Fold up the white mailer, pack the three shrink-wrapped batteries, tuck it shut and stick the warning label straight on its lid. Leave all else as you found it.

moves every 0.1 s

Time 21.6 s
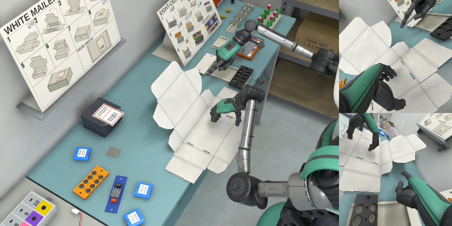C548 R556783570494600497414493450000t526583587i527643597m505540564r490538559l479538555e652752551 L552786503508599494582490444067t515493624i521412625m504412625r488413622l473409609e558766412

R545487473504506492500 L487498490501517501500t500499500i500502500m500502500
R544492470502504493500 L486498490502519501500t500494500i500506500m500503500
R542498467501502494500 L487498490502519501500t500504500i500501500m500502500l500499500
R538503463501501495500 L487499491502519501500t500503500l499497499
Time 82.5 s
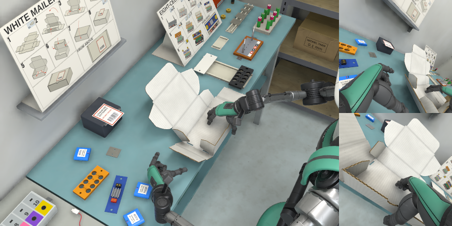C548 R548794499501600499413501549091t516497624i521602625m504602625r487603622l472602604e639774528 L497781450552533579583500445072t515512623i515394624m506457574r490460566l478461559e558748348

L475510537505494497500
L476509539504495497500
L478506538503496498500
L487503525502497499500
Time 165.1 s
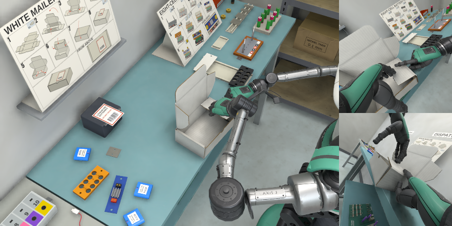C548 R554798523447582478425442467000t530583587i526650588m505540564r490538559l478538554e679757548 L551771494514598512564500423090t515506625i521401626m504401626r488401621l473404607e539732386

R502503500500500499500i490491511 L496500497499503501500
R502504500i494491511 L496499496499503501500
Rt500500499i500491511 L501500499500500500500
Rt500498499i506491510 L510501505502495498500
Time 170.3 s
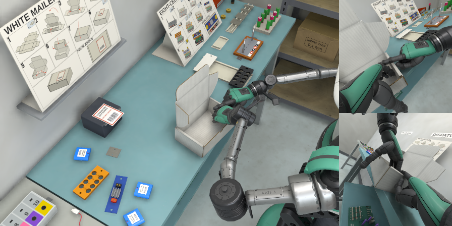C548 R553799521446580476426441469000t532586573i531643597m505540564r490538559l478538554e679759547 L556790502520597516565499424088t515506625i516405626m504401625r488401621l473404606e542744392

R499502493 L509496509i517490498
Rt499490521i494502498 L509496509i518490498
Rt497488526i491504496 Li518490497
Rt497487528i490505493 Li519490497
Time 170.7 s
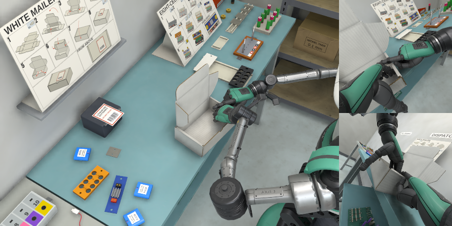C548 R553797521445580475426440470000t530587570i525644597m505540564r490538559l478538554e679759547 L557790503521597516565499424089t515506625i520402627m504401625r488401621l473404606e542744393

Rt496486527i499501498 Li519490496
Rt498486526i504500499 Li519489495
Rt500485526i506502497 L507496507i519489494
Rt502485526i504504495 Li519490494
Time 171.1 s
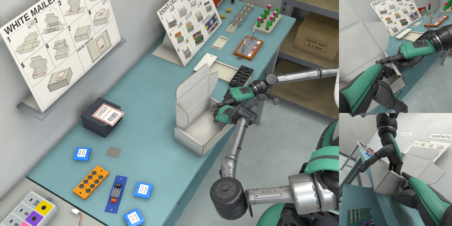C548 R553796520445580475426440469000t528583575i525643598m505540564r490538559l478538554e679759547 L557790502521597516565499424090t515506625i520400626m504401625r488401621l473404606e542744393

Rt504484525 Li519490494
R499498500500500500500t506487522i501502497 L500500500500500500500i519490493
Rt507492517i501500500
Rt507501507i500498502 Li516490492
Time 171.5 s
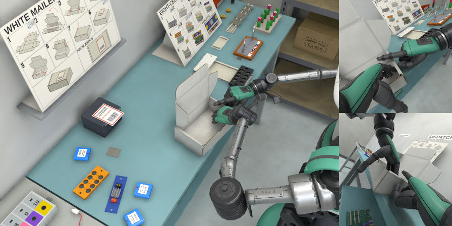C548 R554796522444579474427438471005t532573593i527646594m505540564r490538559l478538554e680760547 L556790502520597515568498426092t515506625i528397624m504401625r488401621l473403606e542744393

Rt504512493i500497503 Li513494495l499497499
Li511495497
R498502493 L505497505502505499500i510498499
R497504492503500498500 L508498507502508499500i508499500
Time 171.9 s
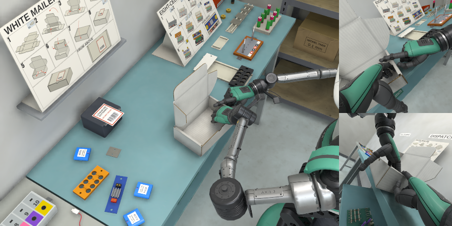C548 R554797522444579475427439470000t534582586i527644596m505540564r490538559l478538554e680760547 L556790502520597516567499426092t515506625i528396621m504401625r488401621l472401605e542744392

R496507491504500496500 L511497508503510499500i507500501
R495509490505500495500i499498504 L513496509504511499500i508501502
R495508490i500496505 L513496509503510498500i509501502
R496506492i501496506 L513495510i513499502
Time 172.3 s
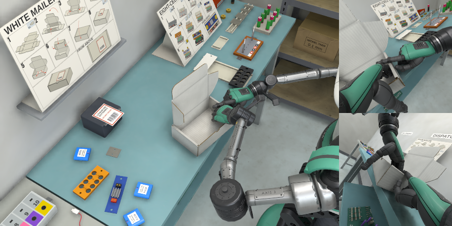C548 R553798521445580477426440469000t534583583i526647592m505540564r490538559l478538554e678759548 L556790502520596517564500423091t515506625i517399623m504401625r488401621l472401605e542744391

R496505493i502493509 L513496510
Ri503492509 L513496510i518498501
Li520498501
L512497509503508499500i522498501
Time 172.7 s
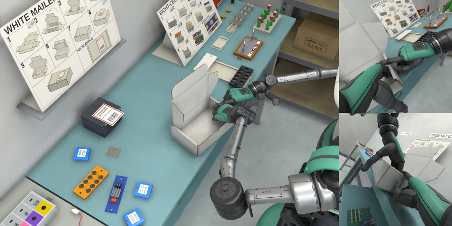C548 R553797520445580475426440471000t534581585i527644596m505540564r490538559l478538554e679759547 L557789503521596517564499423089t515506625i513401625m502402625r488401621l472401605e542744393

L512497508i524498500
Li526498500
R497507493 Li527498499
L513498507
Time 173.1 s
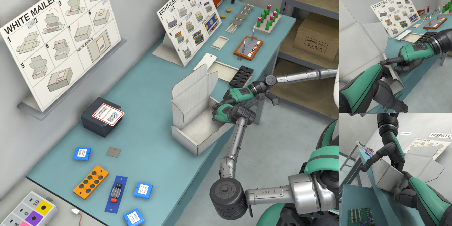C548 R553798520445580475426440471000t534581585i527644596m505540564r490538559l478538554e679759547 L557789503521596517564500423089t515506625i512401625m502402626r488401621l472401605e542744392

R497509494 L513499507i527497498
R497511494 L513499507i527500499m503499500
R497511494 L512499506m503500500
R497511494 L512499506i527502500
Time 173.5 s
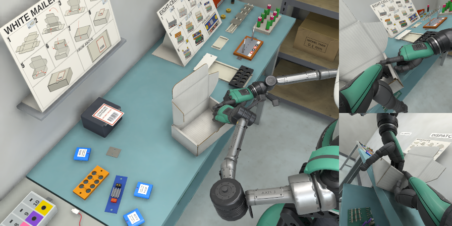C548 R553799520445580475426439470000t534582584i527644596m505540564r490538559l478538554e679760547 L557790503521596517564500423092t515506625i512398624m502399625r488401621l472401605e542745392

R497512495 L512499506
R497513495 L512499505i527503501m503502500
R496513495 L513498505i527504501m502502500
R496512495 L512498505i527505501m500502500
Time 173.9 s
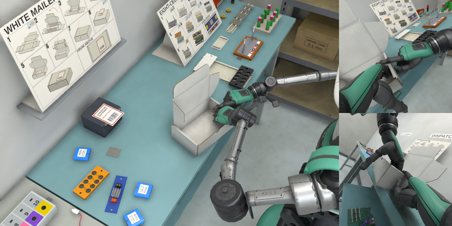C548 R553800520444579475427439470000t535583583i528645594m505540564r490538559l478538554e679761546 L557791502521596517563500423093t515506625i512397623m502399625r488401621l472401605e542745391

Li527507502m499502501
Li527508502
Li527509503
Li527510503m500502500
R497512496 Li526511503
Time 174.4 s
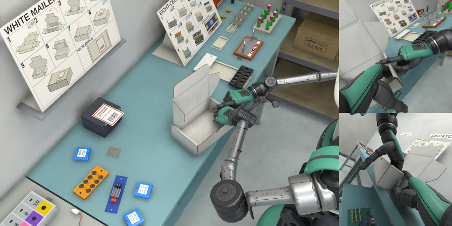C548 R553800520444579475427439470000t535583583i528645594m505540564r490538559l478538554e679762545 L558791502521596517563500422092t515505625i512397624m501400625r487401621l472401605e542745391

R497513496 Li526512503
R497515496i499497504
R497516496i498495507 L511499505i525513502
R497517496i498496506 Li525514502
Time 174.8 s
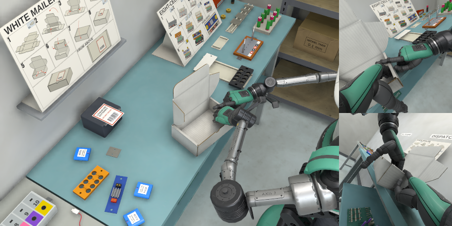C548 R553801520443579476427438469000t535585581i526650588m505540564r490538559l478538554e679763545 L557791502521596518563501422092t515505625i512397623m501400625r487401621l472401605e542745391

R498517496i499495507 Li524514502
R498517496i500492511 L511500505i524515503
Ri503491512 Li523516503m501501500
Li523516503
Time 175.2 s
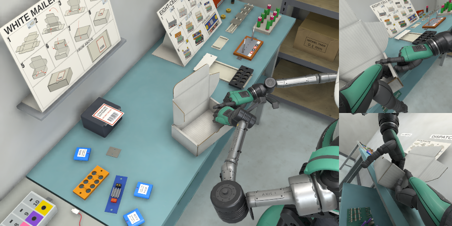C548 R553801520443579476428438469000t535586579i526651586m505540564r490538559l478538554e679763544 L557791502520596518563501422091t515505625i513398623m501401625r487401621l472401605e542745391

Li522517504
Li522518504m501500500
R498512497 L508498503
R500507497 L501496499i521519504m502500500
R501504497 L497494496500508499500m502500500
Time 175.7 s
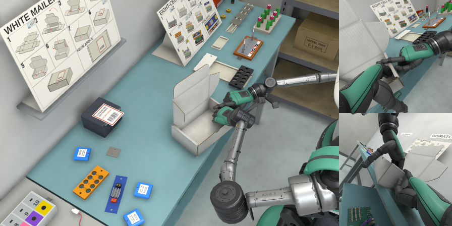C548 R553801520444579476427439469000t535586580i527650588m505540564r490538559l478538554e679762545 L556791502521596518562501422090t515505625i517400625m502401625r488401621l472401605e542745390

R500504497 L497495495499511501500i516517502m502500500
R500505498504500495500 L500496495498516503500
Ri499494508 L501497495497519504500i508508500m501500500
Ri499494508 L500498495497521505500i506502500e496487499
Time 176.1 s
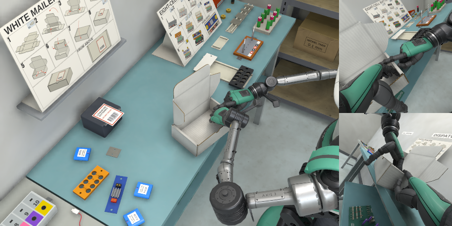C548 R554800520445581477426441468000t535585582i527648591m505540564r490538559l478538554e679760547 L553790498519598510549500413082t515506625i529415627m503401625r488401621l472401605e541742387

L499499495497521506500i504497500e497488500
L497500495497520507500i502493500e498490500
Ri501493509 L496500495497518507500i501491499m501499500
Ri502493509 L496504495498513505500i500490499
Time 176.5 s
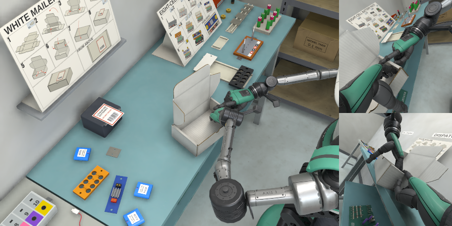C548 R554800520446581477426441468000t535585583i526648591m505540564r490538559l478538554e679759547 L552790496510599501525499403085t515506625i530410627m504401625r488401621l472401605e540737387

L496510496499507502500i499491498
R498507498 L496512498i498492498m499500500
R499506498 L497507499i497494498
R500500499 Li497494499
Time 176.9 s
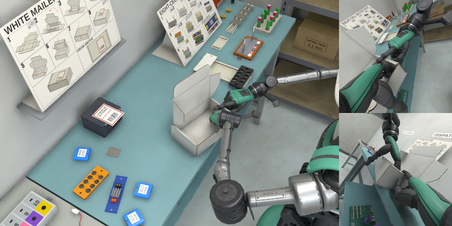C548 R554800520446581477425441468000t535585584i527647593m505540564r490538559l478538554e679759547 L551793495509600501519499402089t515506625i528402626m505401625r488401621l472401605e540738387

R501490501 Li497496499
R505484504503502496500e502470516 Li497498500
R510484508503506494500i498500500 Li497500500
R515486512503509493500t499501500i498502498 Li497502500
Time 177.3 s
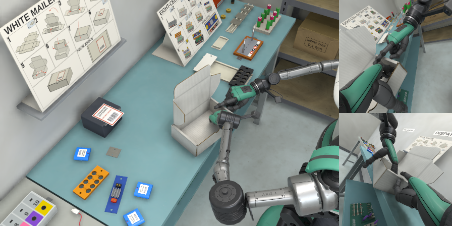C548 R556795522450584481421446469000t536584586i528641599m505540564r490538559l478538554e680748553 L550793495508600501519499402091t515506625i524398625m505401625r488401621l472401605e540738386

R517488511502510493500i499502497e515474507 Li497503500
R512492506501507495500t499500500 Lm498500501
hold
hold
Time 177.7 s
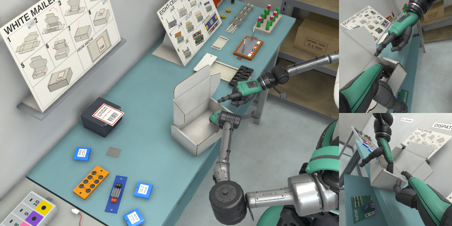C548 R561791525454588488416452476000t535585586i527643597m505540564r490538559l478538554e684742554 L551793495508600501519500402090t515506625i521401625m504401625r488401621l472401605e540738386

hold
R500500500 L500500500500500500500m499500501
hold
hold
hold
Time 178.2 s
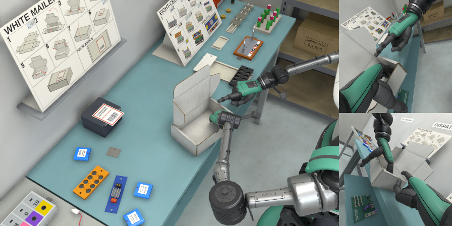C548 R561791525454588487415452476000t535585586i527643597m505540564r490538559l478538554e684742554 L551793495508600502519500402090t515506625i521401625m503401626r488401621l472401605e540738386

hold
Lm500501500
R499500500 L499501500
R498501501499499501500 L498503499499499500500m501501499
R497501501499498503500 L498504497498497500500
R497501502499498503500 L497505496498497500500
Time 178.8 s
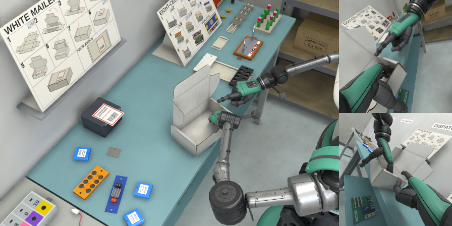C548 R561791525452587486417450475000t535585586i527643597m505540564r490538559l478538554e683741554 L550793495508600501520500402090t515506625i521401625m504400625r488401621l472401605e540738386

R499500503 L497506496498497500500
R505496504500503498500
R512493506501507495500 L499505498498499500500
R514491507502508494500 L499505498m498503502
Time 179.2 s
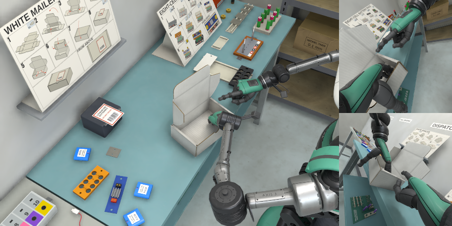C548 R563790527454588488415452478000t535585586i527643597m505540564r490538559l478538554e686739554 L550793494507600501522500403090t515506625i521401625m505399624r488401621l472401605e540739386

R513487509502507492500
R511482511502506489500 Lm498504502
R510481518503501488500
R512483525503494488500
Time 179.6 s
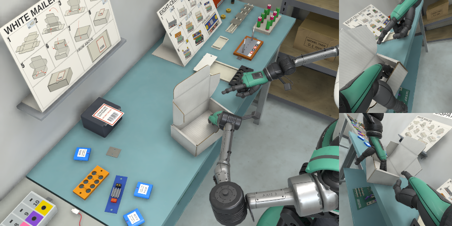C548 R569784532466594494408465483000t535585586i527643597m505540564r490538559l478538554e689733555 L550793494507600502522500402090t515506625i521401625m505400625r488401621l472401605e540739386

R512484532502489489500 Lm498504502
R509485534502486490500
R500485535503484491500 Lm498505502
R487487534503484491500 Lm498505501
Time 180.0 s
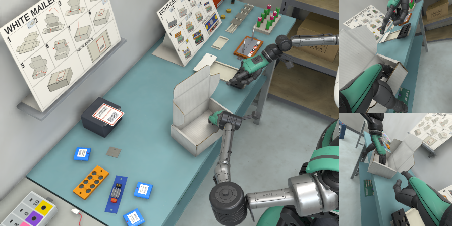C548 R573778546481598493409480465000t535585586i527643597m505540564r490538559l478538554e687731556 L550793494506600502522500402090t515506625i521401625m504400626r488401621l472401605e540739386

R477489532503486492500
R472491531503489493500
R471493516503492495500
R470495491
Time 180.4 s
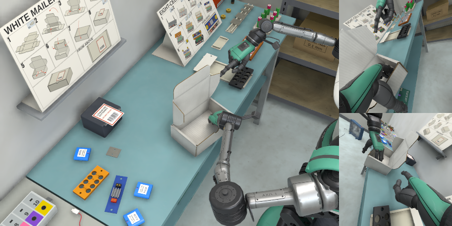C548 R563773558492600494415490449000t535585586i527643597m505540564r490538559l478538554e667739557 L550793495507600502522500402090t515506625i521401625m504401625r488401621l472401605e540739386

R476498480 Lm498504501
R487499487
hold
hold
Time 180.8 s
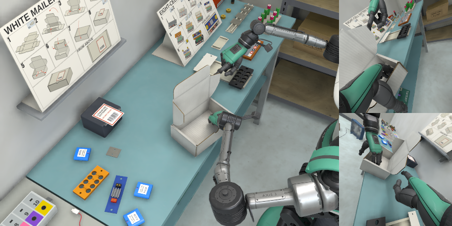C548 R557773552493600495415491448000t535585586i527643597m505540564r490538559l478538554e661741556 L550793494507600502522500402090t515506625i521401625m504400625r488401621l472401605e540739386

Lm498505501
L498506497497499499500
hold
R500500499
Lm498506501
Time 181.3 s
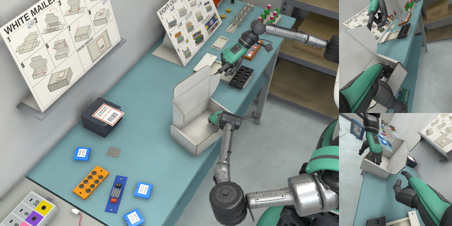C548 R557773552492600495415491448000t535585586i527643597m505540564r490538559l478538554e661741557 L550793494507600502522500402090t515506625i521401625m504400625r488401621l472401605e540739386

hold
R499500500
hold
R500500498
R507500490 L499507498
R514501482500501500500 L499508497
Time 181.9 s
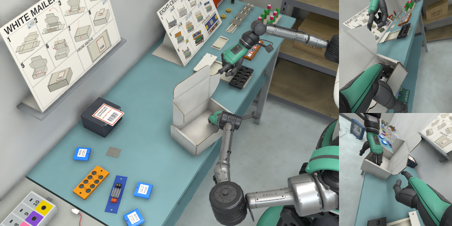C548 R558773550492600495415491448000t535585586i527643597m505540564r490538559l478538554e662741557 L550793495506600502522500402090t515506625i521401625m504401625r488401621l472401605e540739386

R516501479 L499509497
R514501479500502500500i500500501
R509500479499503500500i501498503
R506501477499504501500i503498502
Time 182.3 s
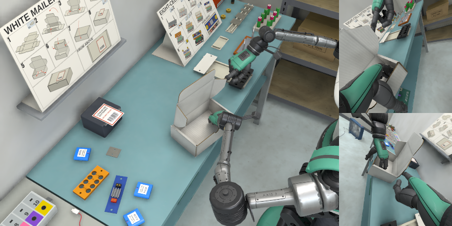C548 R564773542492600496413491452000t535585586i524642598m505540564r490538559l478538554e670739557 L550793495506600502522501402089t515506625i521401625m504401625r488401621l472401605e540739386

R502501477499506501500i506500500e510494501
R499502476499507501500i509504495
R495503476499509502500i511507492
R493503476499511502500i511507490
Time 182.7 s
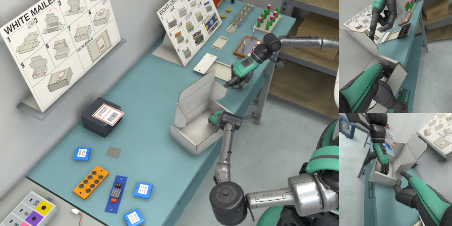C548 R565774534489599495409488460000t535585586i527641600m505540564r490538559l478538554e674738557 L550793495506600502522501402089t515506625i521401625m504402625r488401621l472401605e540739386

R492503477500512503500
R490504478500513503500i501504495
R488505478500515503500i494504494 Lm499504502
R486505479500517502500i490504494 L498509497
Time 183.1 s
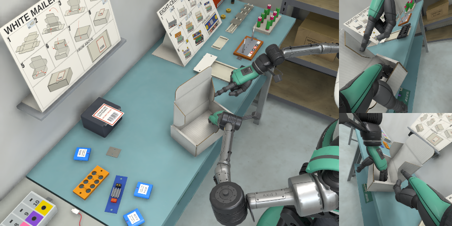C548 R561775523484599497403484481000t535585586i532647592m505540564r490538559l478538554e672740557 L550793495506600502522501402090t515506625i521401625m504401625r488401621l472401605e540739386

R484506482500518501500i490502497
R483507485500519500500i489495506
R484506488500518500500i493492510
R485505491501516500500i499491511
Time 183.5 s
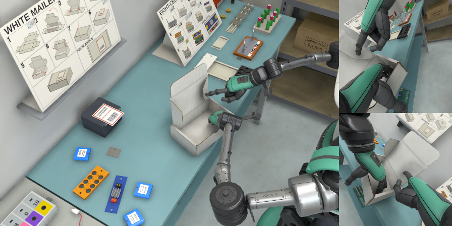C548 R555777516482598501402482507000t535585586i520645594m505540564r490538559l478538554e662748554 L550793495506600503522501402090t515506625i521401625m504401625r488401621l472401605e540739385

R488504497501510499500i507491510
R492502502500504499500i509493508
R495501503i510498503
Ri510505495
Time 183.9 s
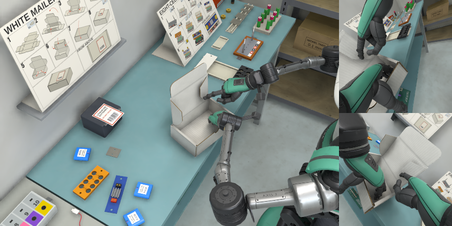C548 R552778516483598503403482516000t535585586i528636605m505540564r490538559l478538554e657750553 L550793495506600503522501402090t515506625i521401625m504401625r488401621l472401605e540739385

Ri507508491 L499509497
Ri499504495
Ri490505495
Ri490505495
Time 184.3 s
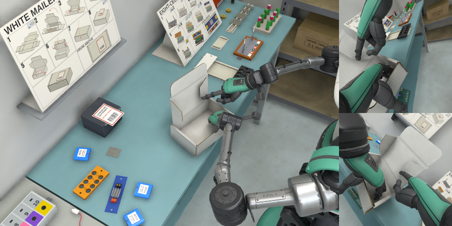C548 R551778516483598503403482516000t535585586i532642599m505540564r490538559l478538554e657750553 L550793495506600503522501402090t515506625i521401625m504401625r488401621l472401605e540739385

Ri490504494
Ri490504494
R499500501500501500500i491504494
Ri495504494
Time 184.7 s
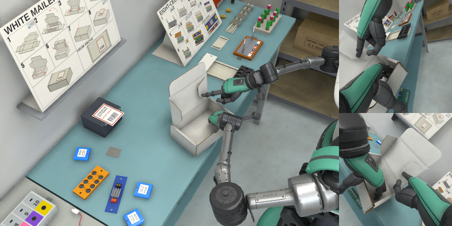C548 R551778516483598503403482516000t535585586i521645595m505540564r490538559l478538554e657750553 L550793495506600503522501402090t515506625i521401625m504401625r488401621l472401605e540739385

Ri502504495 Lm498505502
R502500499500500500500i509503495
R509500495500498500500i511503496
R516500492499496500500i511503495
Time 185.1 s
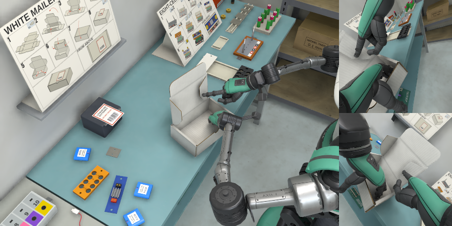C548 R553778515482598503403482515000t535585586i528648591m505540564r490538559l478538554e658750553 L550793495506600503522501402090t515506625i521401625m504401625r488401621l472401605e540739385

R520500491499496499500i510502495
R523498494500497499500i504500499 Lm498504501
R526498498500497499500i497500501
R530496504500496500500i492499502
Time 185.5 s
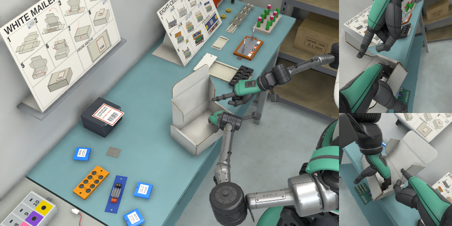C548 R563777512482598502402482510000t535585586i535648590m505540564r490538559l478538554e667747555 L550793495506600503522501402090t515506625i521401625m504401625r488401621l472401605e540739385

R537493512500496500500i493499502
R534494514i496499502
R519497509499499499500
hold
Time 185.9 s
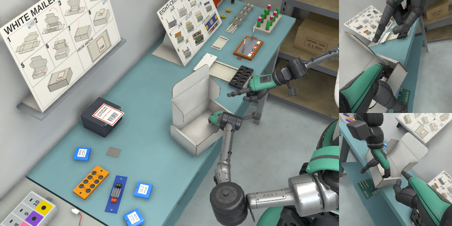C548 R576775516482598501402482506000t535585586i527646594m505540564r490538559l478538554e684735556 L550793495506600502522501402090t515506625i521401625m503401625r488401621l472401605e540739385

Ri500499500
hold
Ri499498503
Ri499498502
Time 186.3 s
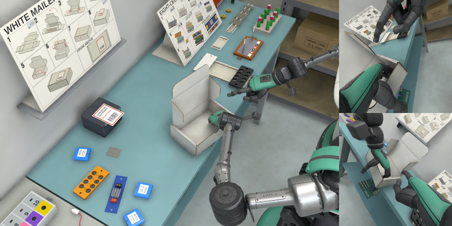C548 R576775516482598501402482506000t535585586i527645594m505540564r490538559l478538554e684735556 L550793495506600503522501402090t515506625i521401625m504401625r488401621l472401605e540739385

R499500501 Lm499504502
Ri500499501
hold
R499501501
hold
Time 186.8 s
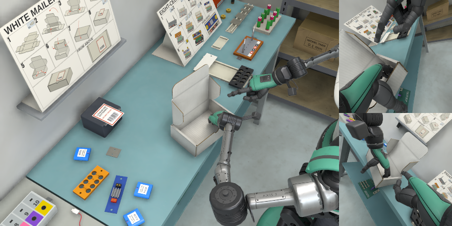C548 R576775516482598501402482506000t535585586i527644597m505540564r490538559l478538554e684735556 L550793495506600503522501402090t515506625i521401625m504401625r488401621l472401605e540739385

R499500502t499489513i498488512m500498512r500496512l501497509 L499508497
R497495507500503498500t487452536i494447529m499513549r499510547l500504538 L498501498
R495490513500505497500t480438536i495445526m499534559r497537561l495537553 L498493500
R494487516500507496500l496543542 L497491501497497499500
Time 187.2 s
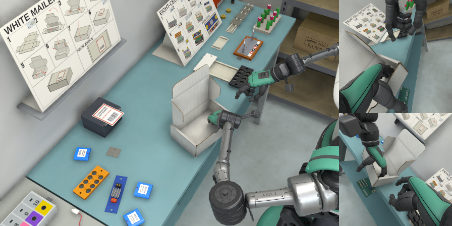C548 R575772520485599501402485511023t522538622i521594624m504557618r489555613l478553602e683735556 L549792494507600500523499403088t515506625i521401625m503404627r488401621l472401605e540738386

R495485517500507496500i499480503 L496493501498495500500m500500499
R496485517499507496500t497488501i500486501 L494497498498490501500m501497499
R497486517499507496500t499494500i500487500r500502500e492496502 L492498496498484501500
R496487517500507496500t500499500i500490500e490497502 L491499495498481501500
